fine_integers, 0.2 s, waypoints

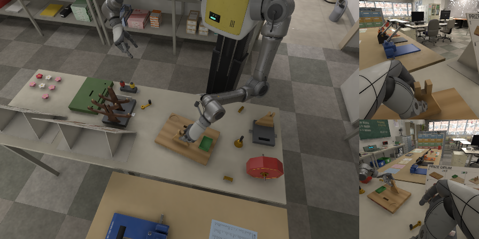R 474 -341 328, -24 52 -82, 91 42 0, 51, tips 11 5 134, 16 97 135, 7 47 80, -11 43 71. L 652 124 106, 14 -53 -84, -98 -22 -3, 4, tips 16 -36 134, 17 -63 136, 7 -49 68, -12 -47 60. Camera 1058 410 1039, -44 -32 -84, -60 80 0
47386,-34092,32756,-13921,-21839,-4380,5071,1109,489,13402,1624,9657,13540,685,4703,8037,-1065,4348,7091,65205,12354,10600,21199,-17117,6562,411,1610,-3561,13410,1720,-6317,13595,700,-4869,6750,-1151,-4665,6019

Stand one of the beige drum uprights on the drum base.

47410,-34084,32756,-13921,-21839,-4374,5057,1065,516,13398,1628,9691,13536,687,4718,7976,-1066,4346,7098,65148,12324,10714,21195,-17121,6556,402,1611,-3518,13359,1705,-6371,13585,692,-4862,6823,-1155,-4671,6020
